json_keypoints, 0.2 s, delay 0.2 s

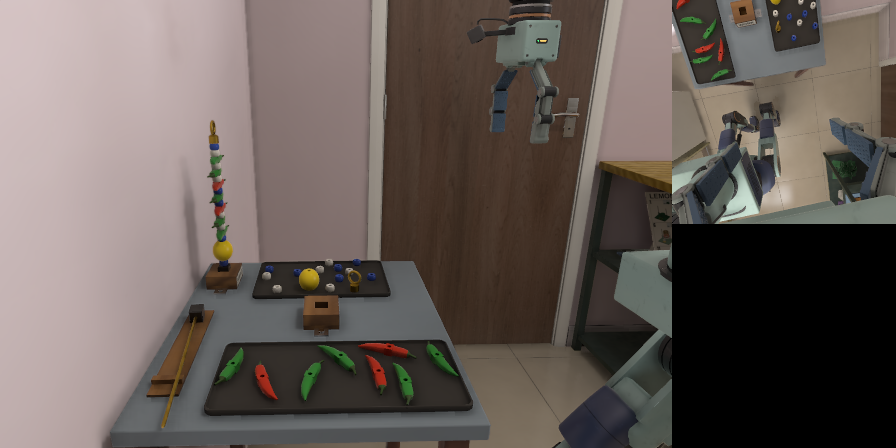R 198 -277 1066, 0 0 -100, 0 -100 0, 138. Camera 598 501 1170, -10 -95 -30, -99 11 0
{"arm": {"points": [198.1, -277.4, 1185.5, 198.1, -198.4, 1065.5, 198.1, -356.4, 1065.5]}}

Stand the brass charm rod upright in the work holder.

{"arm": {"points": [223.6, -273.8, 1177.3, 215.2, -216.2, 1057.3, 221.3, -332.7, 1057.6]}}
